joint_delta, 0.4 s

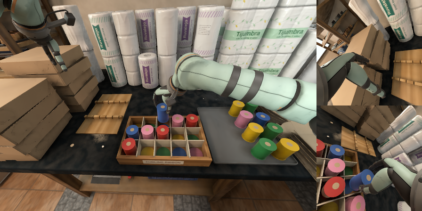R joints 103 32 -67 88 100 -74 46, 529 104 137, 0 0 -100, 55 83 0, 41, tips 13 14 104, 17 67 106, 3 67 105. L joints 152 93 -118 96 -140 121 -141, 503 453 302, 0 0 -100, -50 -86 0, 81, tips 12 10 103, 18 -89 104, 3 -90 105. Torso joints 174. Base. Head 14 29. Camera 196 24 447, 73 21 -66, 24 -97 -5

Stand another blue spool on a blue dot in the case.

R448489479513429540500485t501513498i499491499m500496499 Lt500500500i500500500m500500500 B500500500
